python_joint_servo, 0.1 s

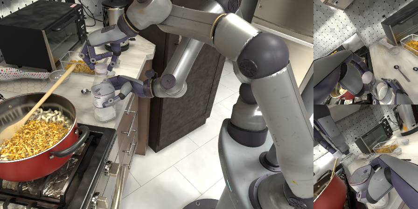R joints -28 33 119 51 -59 35, 591 -101 88, 82 46 -35, 49 -87 1, 61, tips 17 14 137, 26 90 138, 5 91 138, -15 91 134. L joints -47 43 71 -56 57 70, 586 -106 210, 16 -3 -99, -99 -4 -16, 35, tips 16 -25 136, 25 -76 138, 5 -76 138, -11 -28 71. Camera 432 522 579, -3 -77 -64, -100 0 6
right.servo_j([-0.494, 0.571, 2.081, 0.889, -1.024, 0.608])
right.gripper.move(0.061)
right.move_thumb(0.017, 0.014, 0.137)
right.move_index(0.026, 0.090, 0.138)
right.move_middle(0.005, 0.091, 0.138)
right.move_ring(-0.015, 0.091, 0.134)
left.servo_j([-0.827, 0.748, 1.232, -0.972, 0.987, 1.218])
left.gripper.move(0.035)
left.move_thumb(0.016, -0.025, 0.136)
left.move_index(0.025, -0.076, 0.138)
left.move_middle(0.005, -0.076, 0.138)
left.move_ring(-0.011, -0.028, 0.071)

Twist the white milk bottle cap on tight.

right.gripper.move(0.045)
right.move_thumb(0.017, 0.027, 0.136)
right.move_index(0.026, 0.085, 0.138)
right.move_middle(0.005, 0.085, 0.137)
right.move_ring(-0.015, 0.089, 0.134)
left.servo_j([-0.826, 0.737, 1.268, -1.006, 0.966, 1.254])
left.gripper.move(0.020)
left.move_thumb(0.018, -0.035, 0.134)
left.move_index(0.025, -0.070, 0.137)
left.move_middle(0.005, -0.072, 0.137)
left.move_ring(-0.011, -0.028, 0.070)
